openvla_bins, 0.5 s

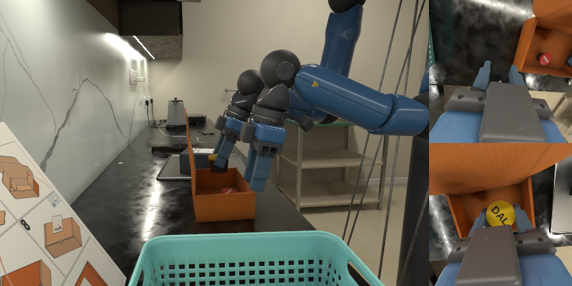R 11 46 806, -39 91 13, -11 -19 98, 56. L 82 76 603, -18 95 26, -11 -28 95, 44. Base. Camera 1167, -1 -98 -18

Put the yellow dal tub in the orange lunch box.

120 140 67 128 128 128 126 128 128 128 128 128 128 119 128 128 128
